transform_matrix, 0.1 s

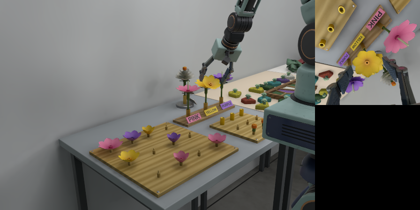R 525 -177 167, 53 -17 -83, 54 82 18, 87. Base. Camera -254 817 475, 71 -62 -32, -67 -75 -4
matrix: -0.650 0.545 0.530 0.525 0.549 0.819 -0.168 -0.177 -0.526 0.182 -0.831 0.167; gripper: 0.087
base: 0.000 0.000 0.000

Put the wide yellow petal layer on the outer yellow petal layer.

matrix: -0.650 0.544 0.531 0.530 0.548 0.819 -0.169 -0.179 -0.527 0.182 -0.830 0.158
